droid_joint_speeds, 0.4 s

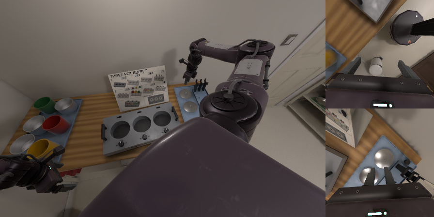R joints 69 89 -87 70 -65 2 68, 381 -669 190, 12 -10 -99, 7 -99 11, 26. L joints 110 42 -127 112 -62 5 -113, 435 192 215, 0 -1 -100, -100 -1 0, 110. Torso joints 921. Base. Head -49 55. Camera 102 -57 760, 37 -43 -82, -76 -65 0

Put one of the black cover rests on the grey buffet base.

[0.10, -0.22, -0.28, -1.00, 0.16, 0.43, 0.71, 0.77, -0.01, 0.00, -0.01, -0.01, 0.01, -0.01, -0.01, 0.00, 0.004, 0.000, 0.000, 0.000, 0.00, 0.00]
